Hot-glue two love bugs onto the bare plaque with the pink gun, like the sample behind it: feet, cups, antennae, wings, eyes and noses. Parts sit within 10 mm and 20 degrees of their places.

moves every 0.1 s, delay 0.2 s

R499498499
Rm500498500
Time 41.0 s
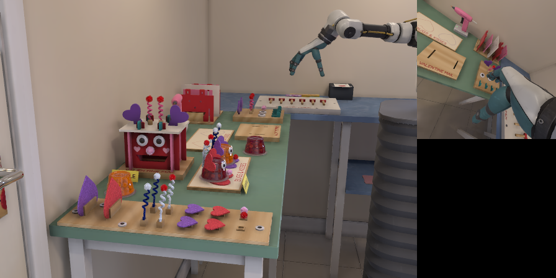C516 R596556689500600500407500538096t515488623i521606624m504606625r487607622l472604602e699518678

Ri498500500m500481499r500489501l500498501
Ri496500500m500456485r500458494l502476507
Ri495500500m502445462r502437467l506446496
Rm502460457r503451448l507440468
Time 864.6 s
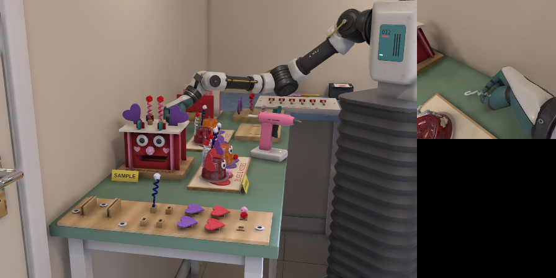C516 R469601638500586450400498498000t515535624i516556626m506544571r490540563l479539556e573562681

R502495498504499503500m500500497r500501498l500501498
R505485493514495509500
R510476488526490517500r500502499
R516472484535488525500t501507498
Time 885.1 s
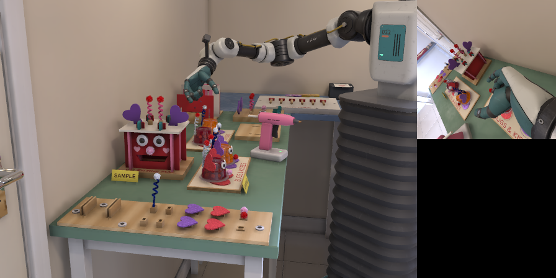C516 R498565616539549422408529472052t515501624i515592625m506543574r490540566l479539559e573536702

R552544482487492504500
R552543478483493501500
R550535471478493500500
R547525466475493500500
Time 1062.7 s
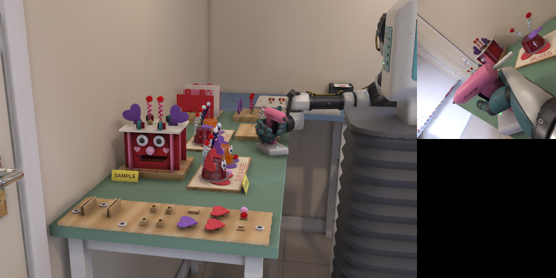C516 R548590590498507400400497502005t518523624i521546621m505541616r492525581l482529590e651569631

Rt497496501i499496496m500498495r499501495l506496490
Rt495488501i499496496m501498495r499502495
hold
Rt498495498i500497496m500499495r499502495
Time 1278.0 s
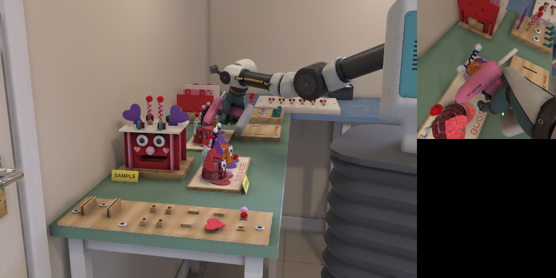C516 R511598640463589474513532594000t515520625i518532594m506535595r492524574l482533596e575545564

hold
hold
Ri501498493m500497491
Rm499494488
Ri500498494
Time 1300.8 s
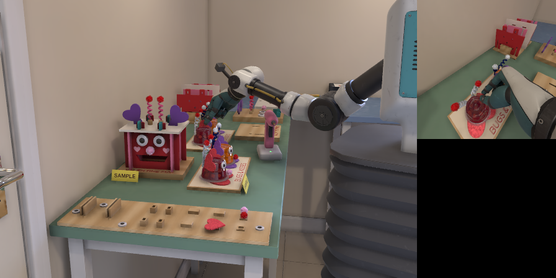C516 R498590629444581482477505597000t515534625i517549625m506544570r490541563l479540557e585565555

R500498498t501495499i499513499m500500503
Rt501500500r500500502
Rt500503500r500499501l500499501
Rt500502500i500499500m500500501r500499501
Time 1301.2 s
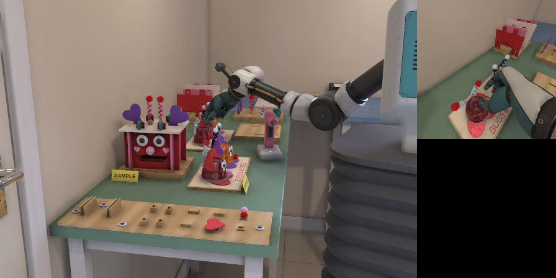C516 R498589629444581482477505597016t515525624i515567625m506544573r490541565l479540559e585565555

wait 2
R503496498
R508492498
R514486499
R519481501
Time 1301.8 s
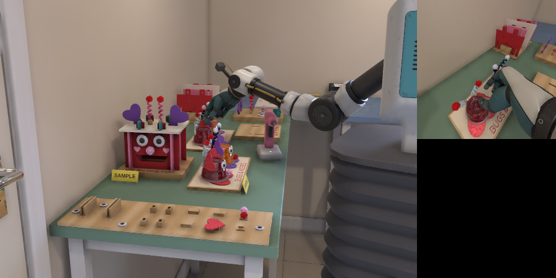C516 R498589628444581482477505597013t515527624i515566625m506544574r490540566l478539559e585565555

R520479502
R518482502
R512487500
hold
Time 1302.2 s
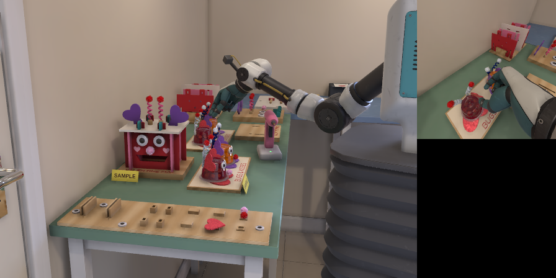C516 R506582629444581482477505597013t515527624i515566625m506544574r490540566l478539559e591567557

hold
hold
R508491491498496498500t500493500i500507500
R517484482497490496500t500484500i500517500
R527476471496484494500
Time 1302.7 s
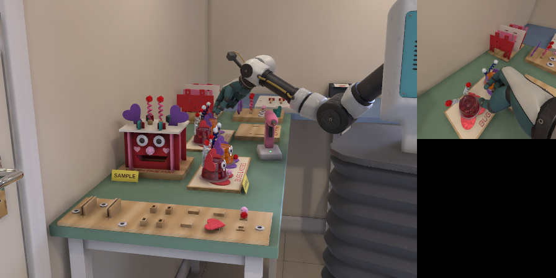C516 R507581630444581482477505597013t515527624i515566625m506544574r490540566l478539559e592568558

R532473463496479493500
R535469458497476492500
R537468457499474491500
R537466458500473492500
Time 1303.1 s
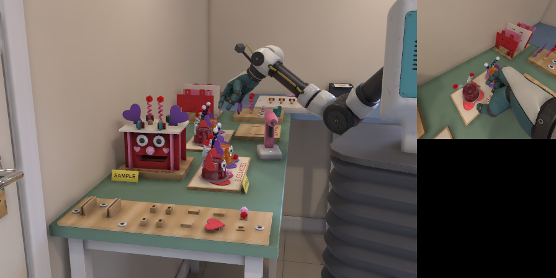C516 R515574620454583470461512591036t515512624i515582625m506544574r490540566l478539559e598569561

R538465461501473494500
R537462467501474498500
R534461474500477502500
R527468482499482506500
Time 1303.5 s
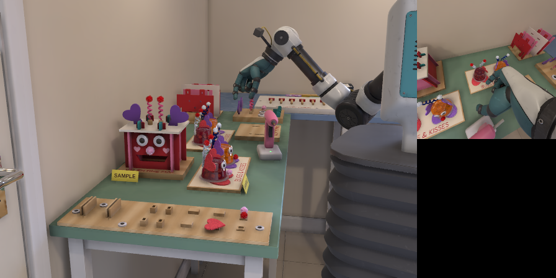C516 R530562605475587458435516574037t515511624i515583625m506544574r490540566l479539559e609567568

R519477488498488507500
R510488493498493505500
hold
R499497498499499501500
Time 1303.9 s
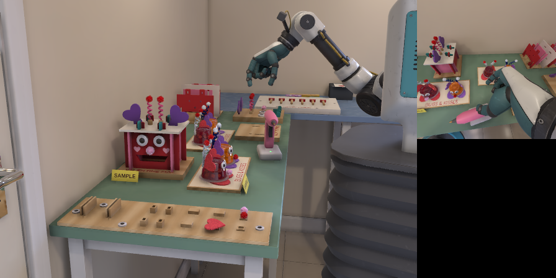C516 R542550597481586453417512555038t515511624i515583625m506544574r490540566l479539559e630556580

R499498499
R500498499
hold
B500500503
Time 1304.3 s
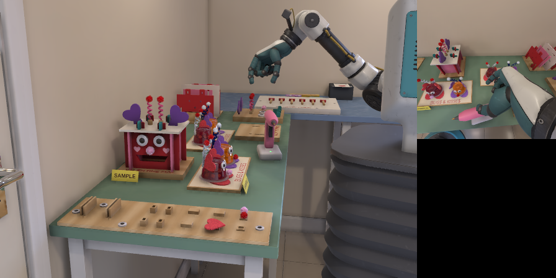C516 R542550597480585451416511553038t515511624i515583625m506544574r490540566l479539559e631555580

B500502514
B500504529
B499506544
B499508556
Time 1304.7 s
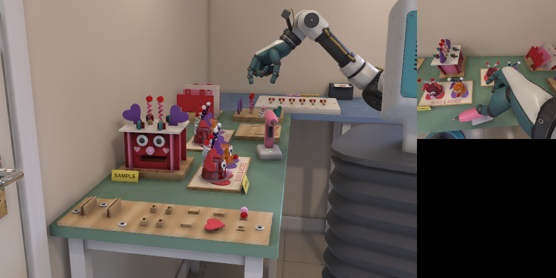C516 R541550596481585451415511552038t515511624i515583625m506544574r490540566l479539559e629555580

B499510566
B499510573
B498510577
B498510577
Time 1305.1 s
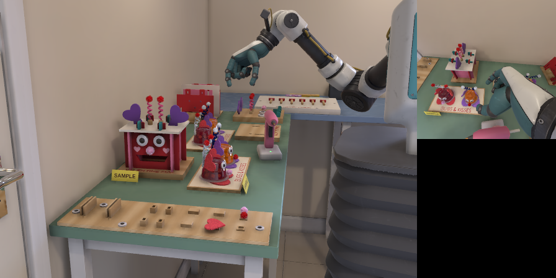C516 R521550581488585449409511539038t515511624i515583625m506544574r490540566l479539559e611555579

B498510574
B499510567
B499508556
B499506544
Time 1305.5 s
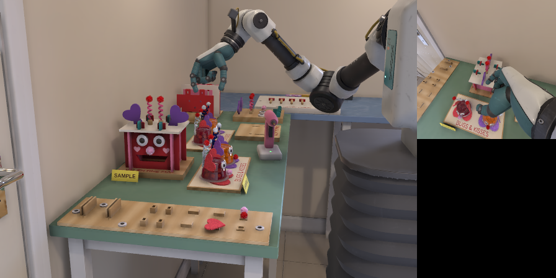C516 R498550556500585447402511518038t515511624i515583625m506544574r490540566l479539559e586555573

B499504530
B500502515
B501501510
B502502517
